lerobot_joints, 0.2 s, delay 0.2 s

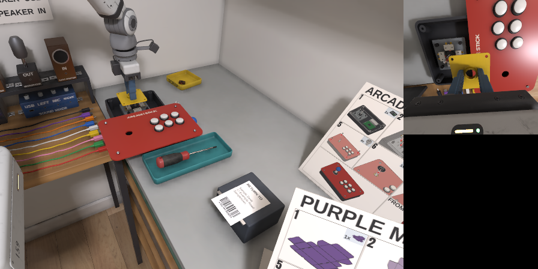R joints -42 44 96 0 40 -137, 483 386 123, 0 0 -100, 0 -100 0, 29. Torso joints 570. Base. Camera 319 -346 554, 40 66 -63, 88 -48 6
{"j1.pos": -42.4, "j2.pos": 43.6, "j3.pos": 95.9, "j4.pos": -0.2, "j5.pos": 40.3, "j6.pos": -137.4, "grip.pos": 26, "t1.pos": 570.2, "forward.pos": 0.0, "left.pos": 0.0, "turn_left.pos": 0.0}

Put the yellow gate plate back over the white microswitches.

{"j1.pos": -44.8, "j2.pos": 48.3, "j3.pos": 83.9, "j4.pos": 0.0, "j5.pos": 47.4, "j6.pos": -135.1, "grip.pos": 0, "t1.pos": 570.2, "forward.pos": -0.2, "left.pos": 0.0, "turn_left.pos": 0.0}
